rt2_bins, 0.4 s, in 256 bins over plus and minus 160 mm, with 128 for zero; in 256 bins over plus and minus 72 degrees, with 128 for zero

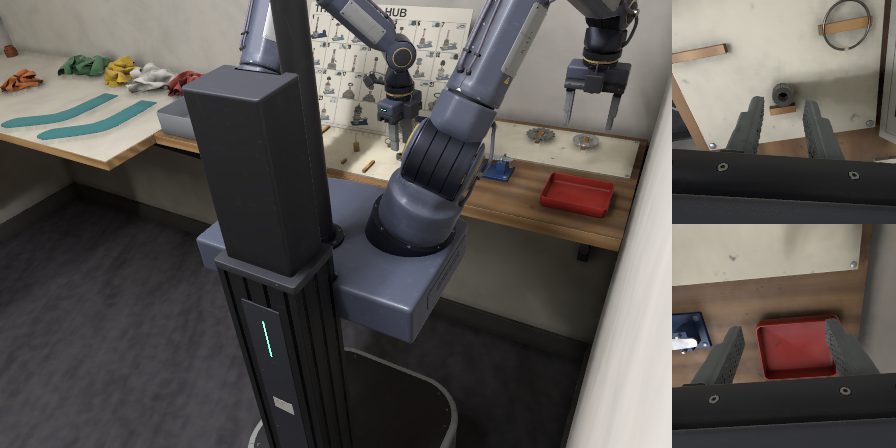R 474 -368 980, 0 0 -100, 0 -100 0, 72. L 397 33 892, 0 0 -100, 97 -26 0, 34. Base. Camera -661 -476 1501, 67 46 -58, 51 -86 -9

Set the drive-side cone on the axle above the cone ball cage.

0 128 128 128 128 128 128 88 128 128 112 128 128 128 175 128 128 128
